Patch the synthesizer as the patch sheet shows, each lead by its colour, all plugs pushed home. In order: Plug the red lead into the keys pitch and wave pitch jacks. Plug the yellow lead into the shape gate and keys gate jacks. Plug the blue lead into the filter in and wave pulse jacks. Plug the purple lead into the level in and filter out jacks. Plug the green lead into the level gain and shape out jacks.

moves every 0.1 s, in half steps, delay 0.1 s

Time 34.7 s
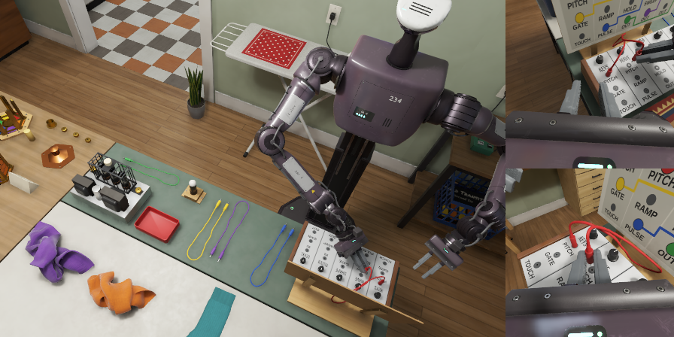C554 R617794359551547428419500442010e524723439 L658776351442570458443501582027e732712441

L513496489e499500526
hold
hold
hold
hold
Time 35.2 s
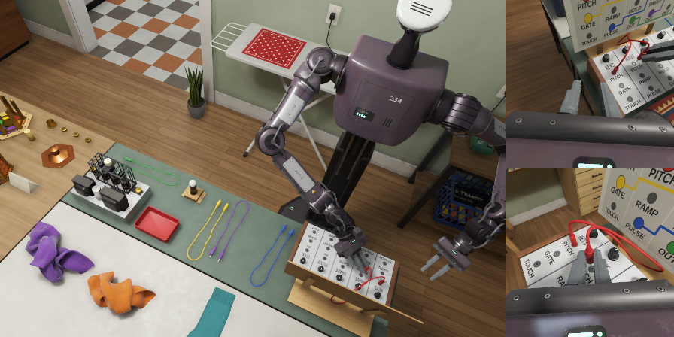C554 R617794359551547428419500442010e524723439 L660775350442570458442501582027e732712441

hold
hold
L494504499
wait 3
R498506496
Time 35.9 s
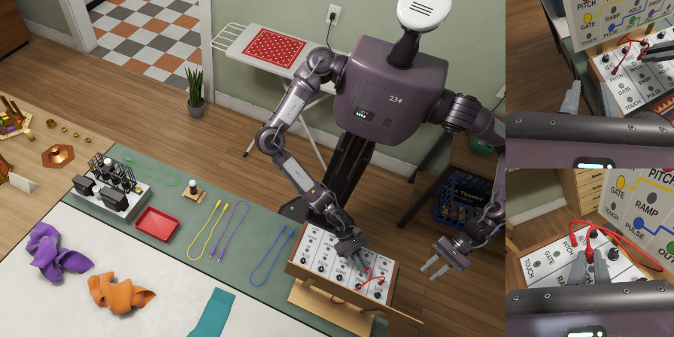C554 R617794359551547428419500442010e524723439 L660775350442570458442501582027e732712441

R496510496
R496512496502500500500
R498514498
R498514498
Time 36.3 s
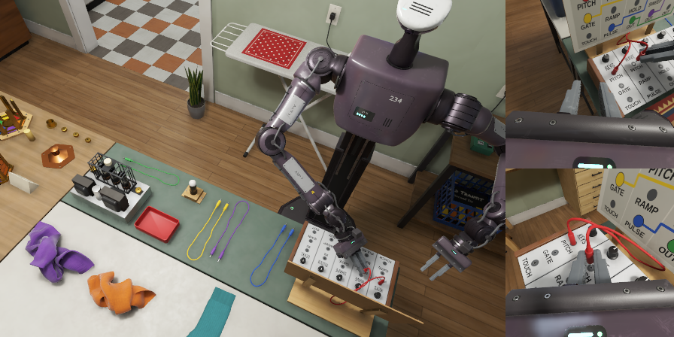C554 R617796359551548429419500442010e525723439 L660775350442570458442501582027e732712441

R498514498
R500512498
R500514498
R498514498
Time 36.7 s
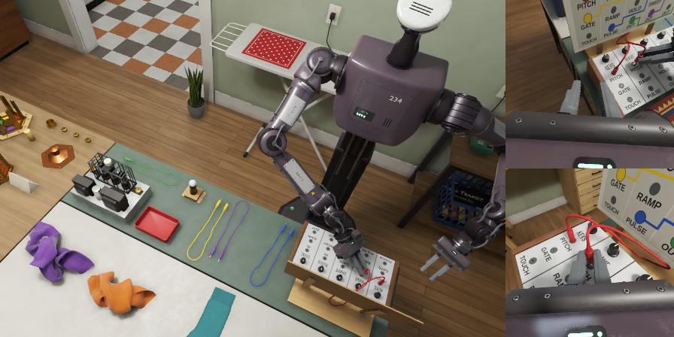C554 R617798359551548429419500442010e526725439 L660775350442570458442501582027e732712441

R496514498
R496514498
R498516498
R498520498
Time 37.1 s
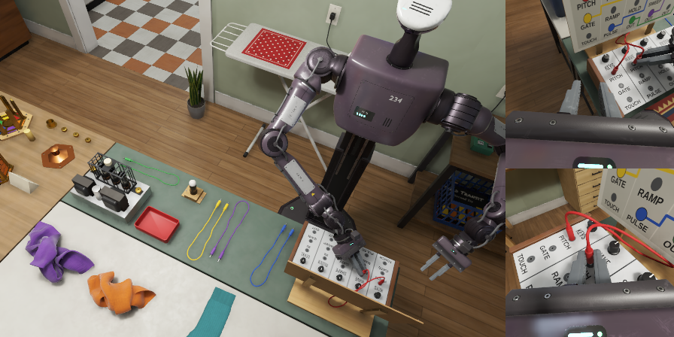C554 R617800359551547428419500442010e527725439 L660775350442570458442501582027e732712441

R498520498
R498520498
R498524498
R498528498
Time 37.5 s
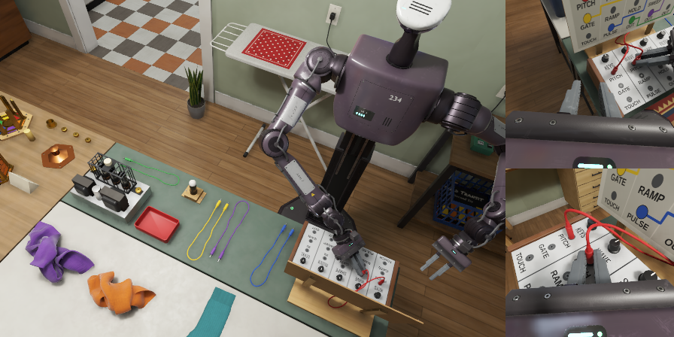C554 R617801359552546428419500442010e528726439 L660775350442570458442501582027e732712441

R498532498
R498530498
hold
hold
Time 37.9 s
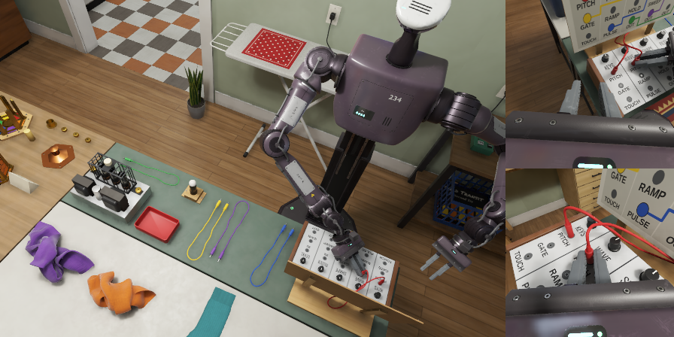C554 R617802359552546428419500442010e529727440 L660775350442570458442501582027e732712441

R498528498
R498530498
hold
R498528498
R498518498
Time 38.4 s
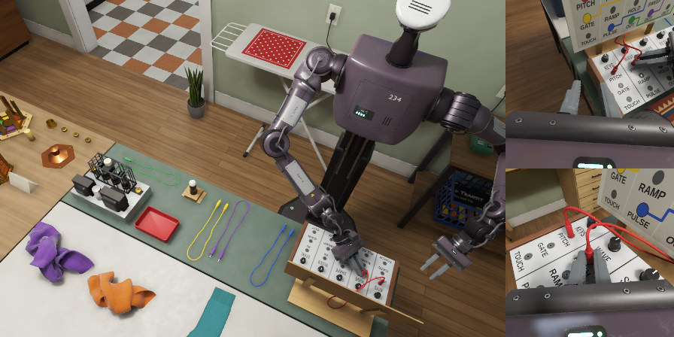C554 R617802359552545427419500442010e529727440 L660775350442570458442501582027e732712441

R498506498504500504516
R498504498504500504500
hold
hold
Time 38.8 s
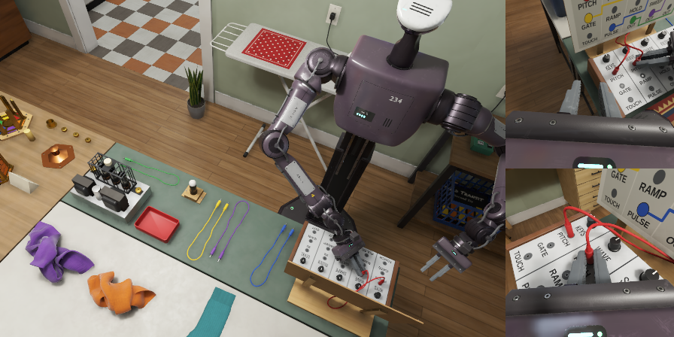C554 R617802358551547428419500442010e528727440 L660775350442570458442501582027e732712441

hold
R498502498
hold
R492496505
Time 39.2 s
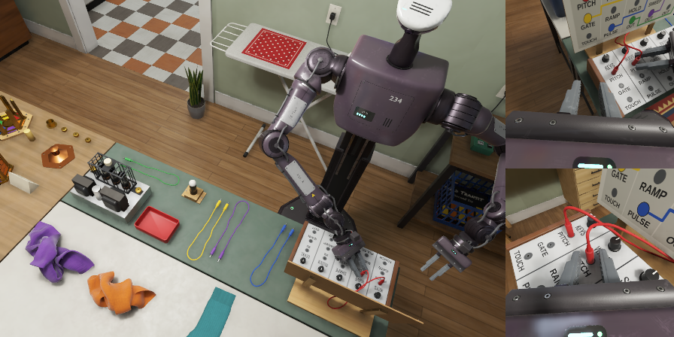C554 R617802359551548428418500442026e528726439 L660775350442570458442501582027e732712441

R487488513
R479476526e461478512
R470464538
R463454544504500498500
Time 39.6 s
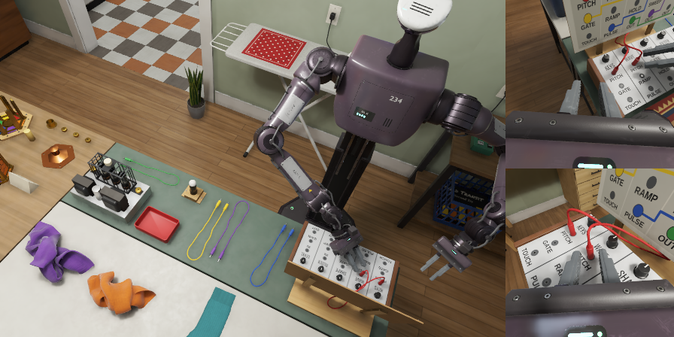C554 R613796364551548428418500442026e520722442 L660775350442570458442501582027e732712441

R459448549508502495500
R453444551515504488500
R445444552526506483500
R436454555538508478500
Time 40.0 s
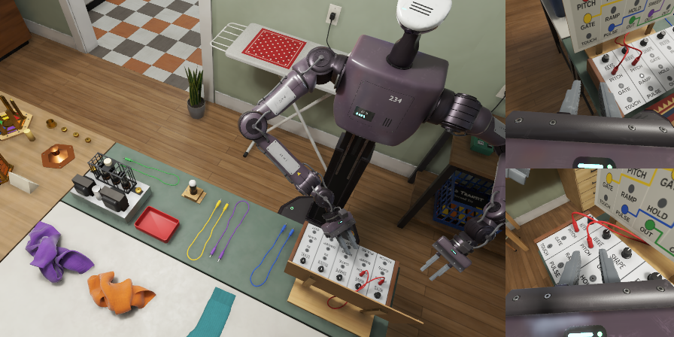C554 R602783376552553433417513446026e505712451 L660775350442570458442501582027e732712441

R430470560545512473500
R424488563551516472500e450444572
R423500565555518472500e459446569
R421508565558520476500
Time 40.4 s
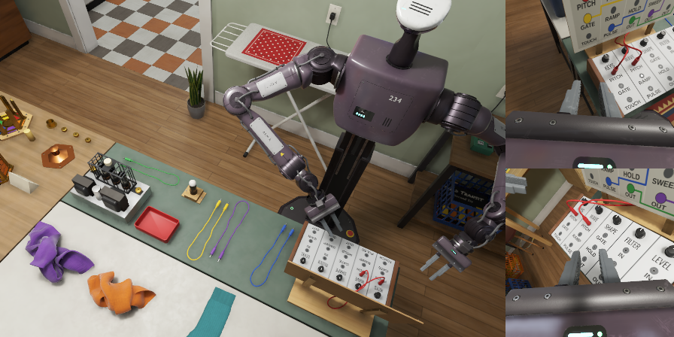C554 R586778390557564448418546467026e493700466 L660775350442570458442501582027e732712441

R421510565558520478500
R421510567556522480500
R419514567559524483500
R419522567559524487500
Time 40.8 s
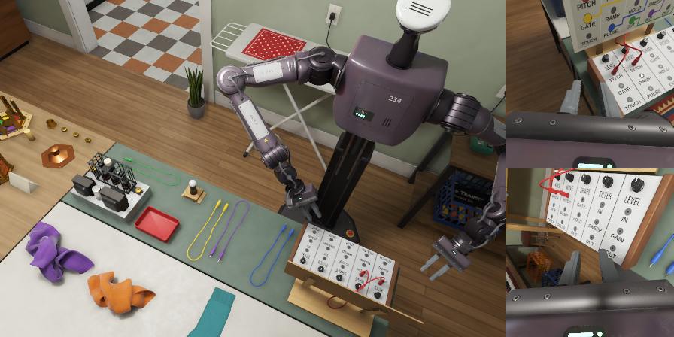C554 R569779405560574468423564505026e489692479 L660775350442570458442501582027e732712441

R417528568559526489500
R417532568560528493500
R417530568558528496500e497480528
R417524568558528500500
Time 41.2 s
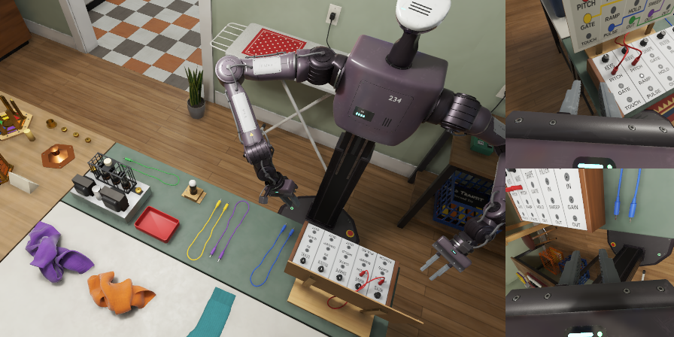C554 R551784420559580489432557547026e488689484 L660775350442570458442501582027e732712441

R417516568559528502500
R417508568557528506500
R419502565555528508500
R424500563553528510500
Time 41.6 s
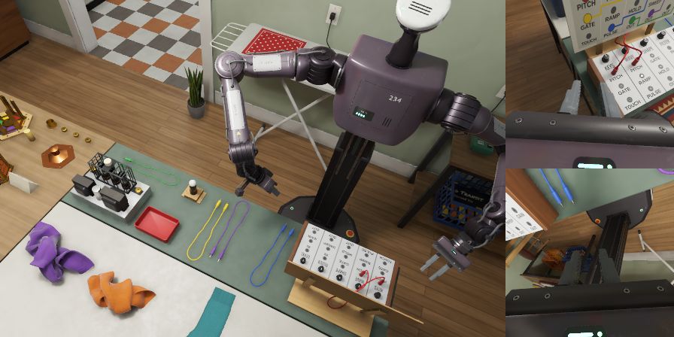C554 R534785435556582511444527579026e488687486 L660775350442570458442501582027e732712441

R432500556547524511500
R448502538533516508500
R466504522521510506500
R483504510512506503500
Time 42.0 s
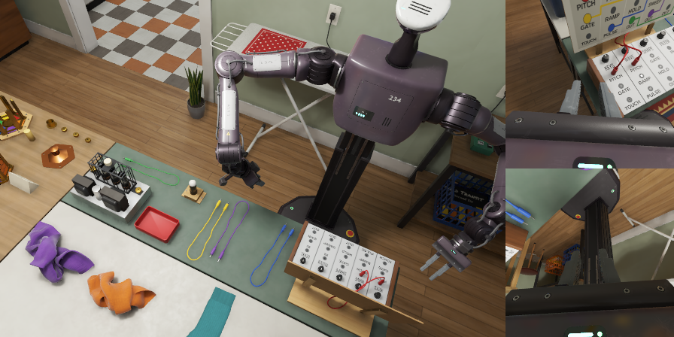C554 R522785444553581524456502590026e488686484 L660775350442570458442501582027e732712441

hold
hold
hold
R498504498
B499497503
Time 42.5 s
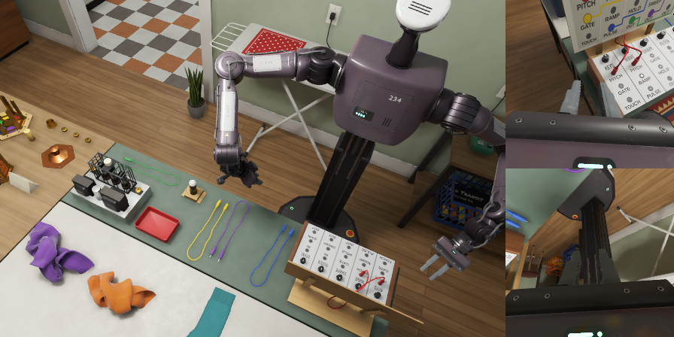C554 R522785445553581526456500590026e488686484 L660775350442570458442501582027e732712441

B498489511
B496478523
B493467534
L488500503500500500500 B491457544
